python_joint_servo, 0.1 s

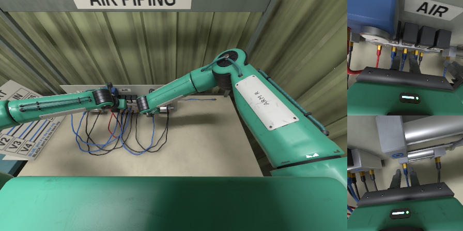R joints 93 -8 -122 84 -117 62 -73, 598 136 81, 49 -1 -87, -1 -100 0, 24. L joints 83 62 -104 115 49 -59 68, 598 312 123, 50 0 -87, 0 -100 0, 24. Torso joints 747. Base. Head 0 53. Camera 131 3 669, 60 0 -80, 0 -100 0
right.servo_j([1.628, -0.134, -2.133, 1.470, -2.035, 1.086, -1.282])
right.gripper.move(0.024)
left.servo_j([1.442, 1.076, -1.808, 2.014, 0.853, -1.028, 1.182])
left.gripper.move(0.024)
torso.move(0.747)
base.move(0.000, 0.000, 0.000)
head.move(0.002, 0.926)

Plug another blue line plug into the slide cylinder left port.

right.servo_j([1.681, -0.119, -2.105, 1.573, -2.017, 1.143, -1.218])
left.servo_j([1.472, 1.141, -1.807, 2.109, 0.861, -1.066, 1.188])
torso.move(0.748)
